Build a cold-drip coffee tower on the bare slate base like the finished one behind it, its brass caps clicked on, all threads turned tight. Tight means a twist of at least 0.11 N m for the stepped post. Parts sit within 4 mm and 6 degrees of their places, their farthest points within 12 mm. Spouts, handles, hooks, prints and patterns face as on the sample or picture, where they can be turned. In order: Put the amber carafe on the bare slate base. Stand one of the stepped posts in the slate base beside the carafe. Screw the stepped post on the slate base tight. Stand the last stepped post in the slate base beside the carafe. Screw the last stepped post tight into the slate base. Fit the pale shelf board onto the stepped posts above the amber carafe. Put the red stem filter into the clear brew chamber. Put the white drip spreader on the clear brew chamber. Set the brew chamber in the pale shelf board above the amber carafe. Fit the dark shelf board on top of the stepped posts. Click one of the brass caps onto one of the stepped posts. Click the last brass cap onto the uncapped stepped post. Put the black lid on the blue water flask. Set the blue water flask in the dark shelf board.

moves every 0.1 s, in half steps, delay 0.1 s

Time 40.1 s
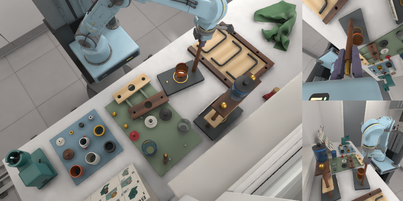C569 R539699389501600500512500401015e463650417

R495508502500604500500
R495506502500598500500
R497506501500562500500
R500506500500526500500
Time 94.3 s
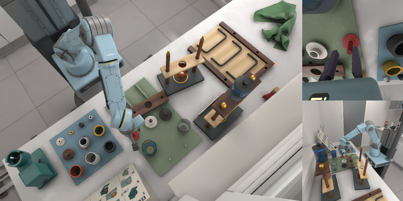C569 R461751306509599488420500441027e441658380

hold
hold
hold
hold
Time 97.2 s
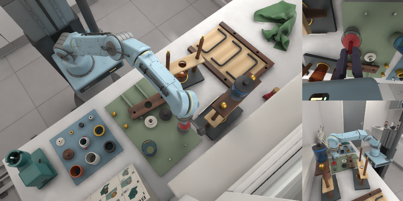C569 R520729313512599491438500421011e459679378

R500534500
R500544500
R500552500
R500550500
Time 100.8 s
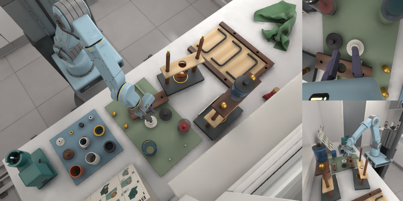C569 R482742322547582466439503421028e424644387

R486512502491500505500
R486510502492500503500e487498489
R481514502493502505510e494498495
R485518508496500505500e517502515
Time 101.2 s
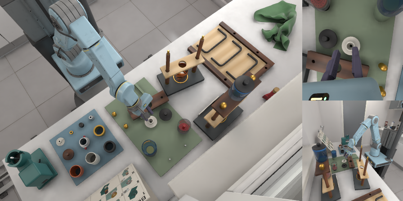C569 R479744322544581462439496421028e422644385

R486516506495500497500e539508534
R491510505492500494500
R490506502491500491511
R491508500495500482500
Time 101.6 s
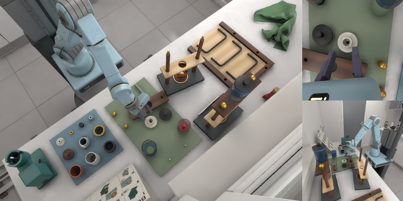C569 R475748324545578457438493422040e430646392

R493506501497500474500
R496504500498500481500
hold
hold
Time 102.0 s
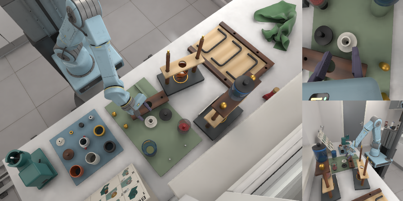C569 R474749324555571455437499422049e433647393

hold
R511512492501500498500
R519524485499500497500
R521528484
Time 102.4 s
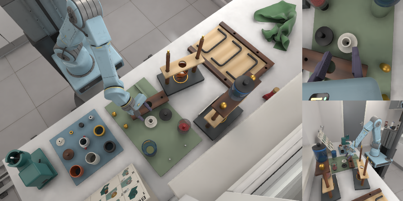C569 R475749323556570455438500422049e434648392

R518522486
R515522487501500498500
R514522489
R511512496
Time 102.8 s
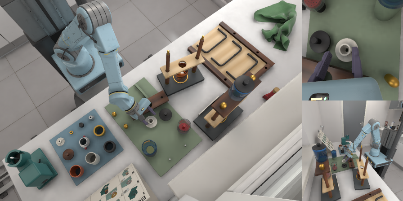C569 R479755320556569455438500422049e441654389

R509504504
hold
hold
hold
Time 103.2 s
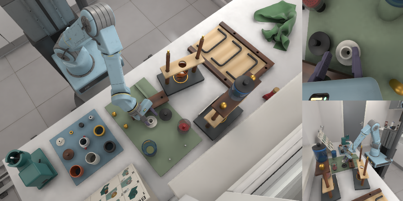C569 R481757320556569455438500422049e443655389

R500498500500500500460
R500498500500500500460
R500500500500500500460
R500500500500500500465
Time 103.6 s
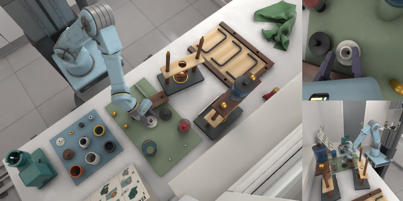C569 R481756320556569455438500422028e443655389

hold
hold
hold
hold
R503474499
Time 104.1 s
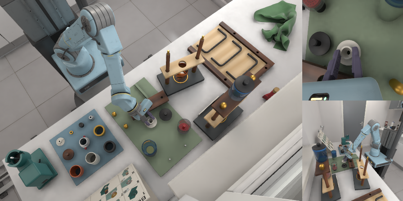C569 R481756320556569455438500422026e443655389

R507448499500502500500
R527434500500508500500
R552434498500514500500
R568436497500518500500
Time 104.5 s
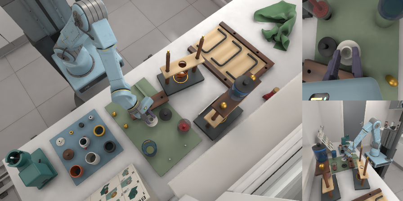C569 R485746320555570453435501424026e436649393

R575438496500520500500
R580448496500520500500
R581456497500520500500
R574470498500516500500
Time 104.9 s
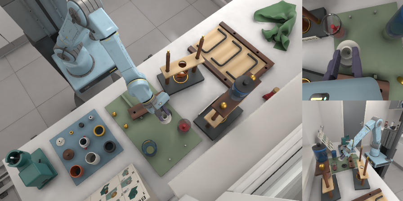C569 R499735319548570447425501433026e434648394

R563484497500512500500
R535496497
hold
R499500502
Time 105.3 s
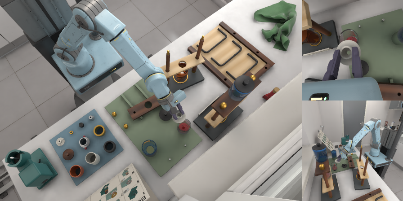C569 R512730319543570443420501441026e438651392

hold
R500500500
hold
R507502490
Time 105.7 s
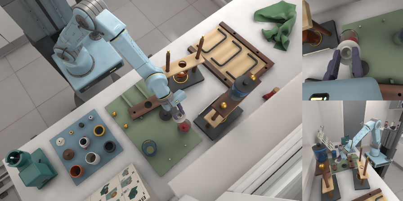C569 R512730319543570443420501440026e438651392

R518506476
R525510466
R526512464500502500500
R520510472
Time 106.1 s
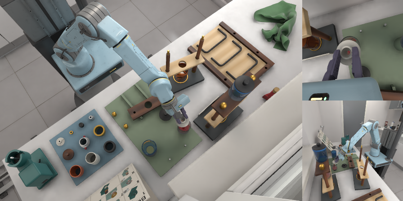C569 R517732312542570443419501441026e441655385

R511512487
R503512499
R500512500
R500512500
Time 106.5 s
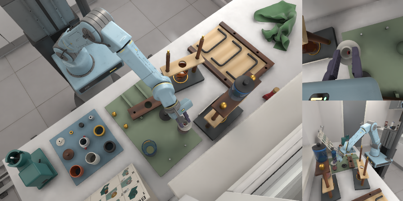C569 R518735311542570443419501441026e443657384

R500512500
R500510500
hold
hold
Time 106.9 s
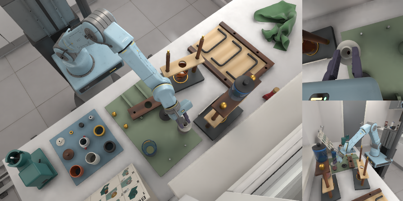C569 R518737310542570442419500441026e444658384

hold
R500502500500500500513
hold
hold
hold
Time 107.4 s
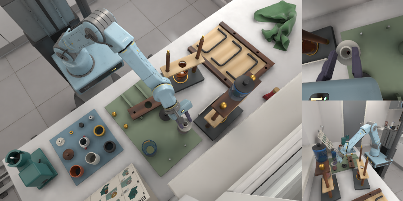C569 R518737311542570442419500441039e444658385

hold
R495500497
R492500494
R492500494
hold
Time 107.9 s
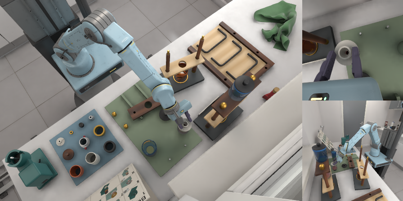C569 R517737310542570442419501441039e444658384

hold
hold
R489482514500500500511
R476468526500500500522
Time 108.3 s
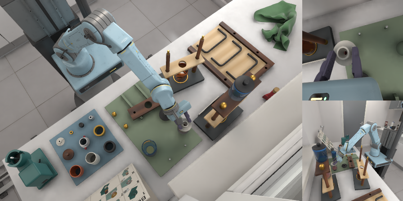C569 R517737310542570442419500441040e444658384

R476470522495498496500
R483490507490498493500
R488502501486498491511
R491504500485496490500
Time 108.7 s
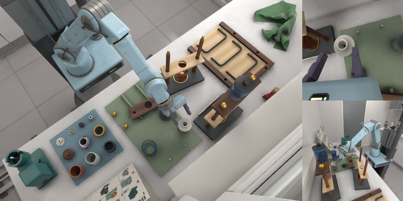C569 R512732313546565440420501440063e442654392

R494506495487496489500
R494504490486498489500
R495500493488498492500
hold
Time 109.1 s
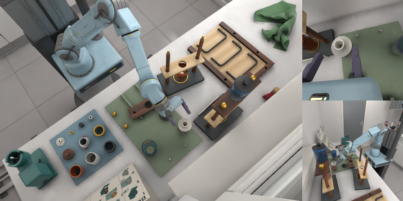C569 R510733312552555435421501438072e454661407

hold
hold
hold
hold
R509522491
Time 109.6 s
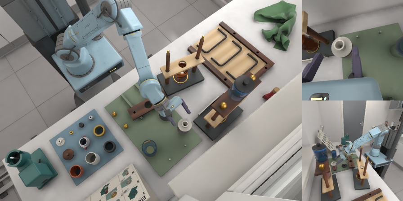C569 R510733312553554434422501438072e456663409

R516544481
R517552479
R513540482
R512538484
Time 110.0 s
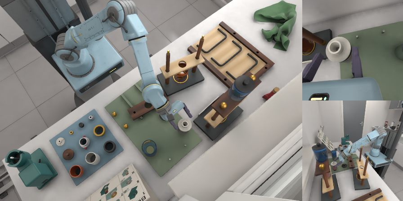C569 R513740309553554434422501438072e461669407

R511538486
R509520495
R508506502
hold
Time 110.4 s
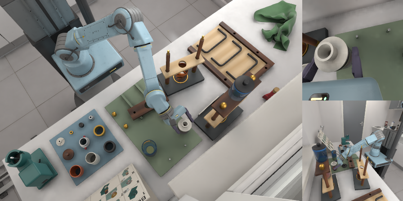C569 R516747307553554434422501438072e466676405

hold
hold
R500500500500500500460
R500500500500500500460
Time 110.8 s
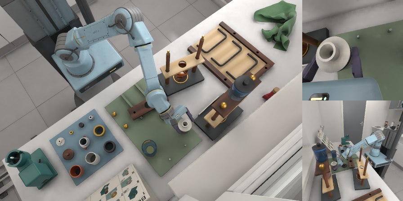C569 R516747307553554434422501438069e466676405

R500500500500500500460
R500500500500500500460
R500500500500500500490
R500500500500500500490
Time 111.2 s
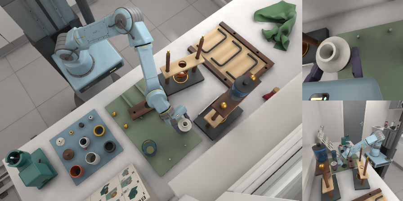C569 R516747307553554434422501438056e466676405

R500500500500500500490
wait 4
R500470500
R499438502
R497412510
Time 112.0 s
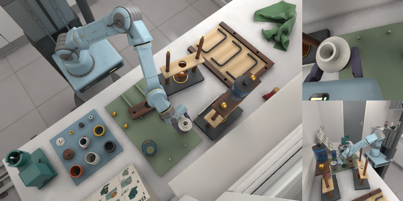C569 R517743307552554434422500438056e465674405

R499402520500502500500
R500402538500504500500
R497410552501506498500
R499416562501506498500
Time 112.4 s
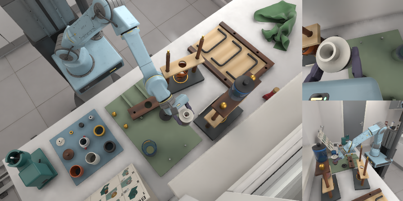C569 R516721315551554433420501440056e448655407

R498420564500506500500
R497418565500506500500
R498420564500506500500
R498420564500506500500
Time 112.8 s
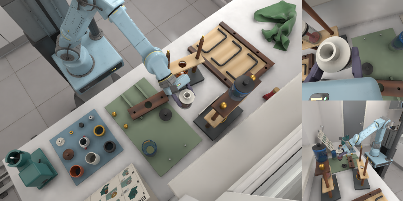C569 R515705327548554431418501443056e437647412

R497418565500506500500
R499416566501506498500
R498420564501506498500
R498422564500506500500
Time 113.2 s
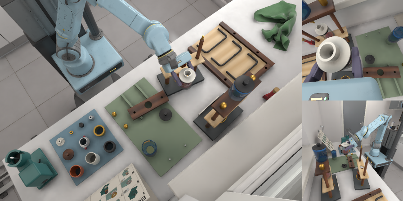C569 R515688341545555430415501447056e425640416

R498424568500506500500
R498442577500508500500
R497466585500508500500
R498508588500508500500
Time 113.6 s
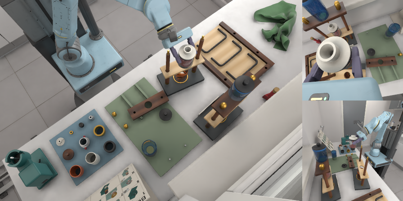C569 R514673359541555427413501451056e416637421

R498550577500510500500
R500578564500508500500e516510541
R498588555500506500500
R496590549500506500500
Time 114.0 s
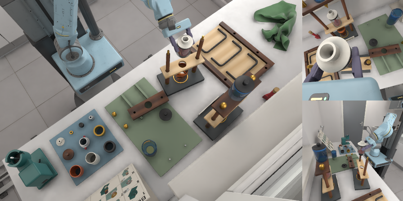C569 R513686372537555425410501456056e417638427

R498590546500506500500
R499584544500504500500
R498572537501504498500
R499542521
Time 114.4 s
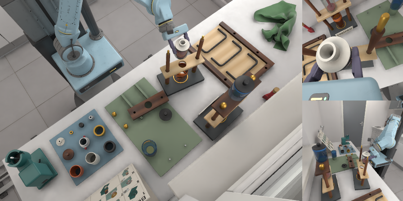C569 R513704382534555424408500460056e423641435

R498512508
hold
hold
hold
hold
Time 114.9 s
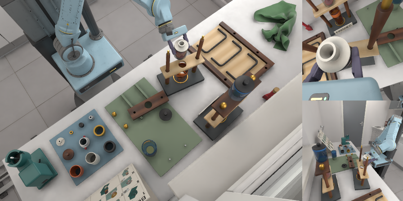C569 R513708384533555424408501460056e425643438

hold
R502498501
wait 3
R505504485
R511510472
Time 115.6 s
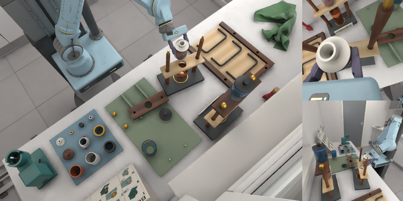C569 R513708384533555424408501460056e425643438

R514512467
R511510472498500499500
R506514483
R503518495
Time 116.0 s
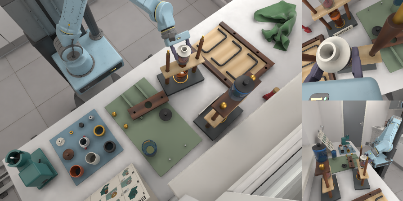C569 R516710378533555423408501461056e429645437

R498520499
R498522499
R499522502
R499518502
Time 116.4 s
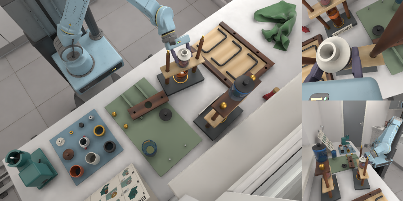C569 R516715377533554423408501461056e432647438

R500510500
R500504500
hold
hold
R500504500500500500513
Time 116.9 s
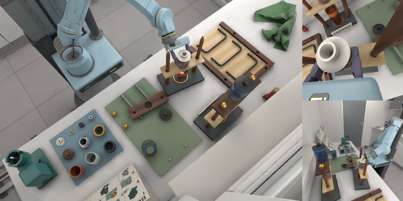C569 R516717377534554423408501461056e433647439

hold
hold
hold
R498498499
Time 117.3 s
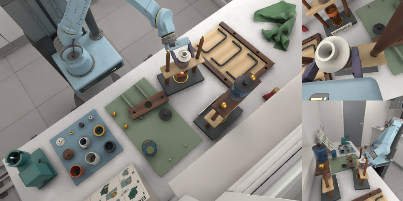C569 R516718377533554423408501461069e433648439

R493498497
R491500496
hold
hold
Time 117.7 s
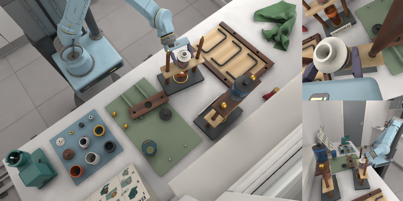C569 R515717377534554423408501461069e432647439

hold
R485490531
R469480560
R453472566500496500500
